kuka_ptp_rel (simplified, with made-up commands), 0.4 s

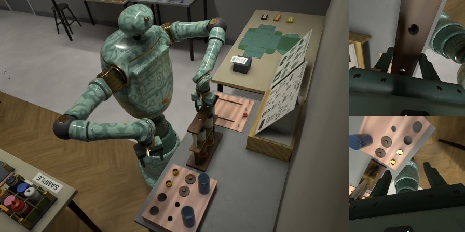R joints 123 79 -123 118 -118 101 -140, 373 -392 357, -1 0 -100, -55 -83 1, 72. L joints 113 7 -116 98 128 -77 21, 410 -6 337, 1 1 -100, -99 -11 -1, 57. Torso joints 399. Base. Camera 866 -772 1234, -46 53 -72, 82 56 -11

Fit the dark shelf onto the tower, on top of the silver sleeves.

L: PTP_REL {A1 -1.89, A2 -0.28, A3 -0.92, A4 -0.12, A5 -2.51, A6 1.42, A7 0.26}
L: GRIP(47.4)
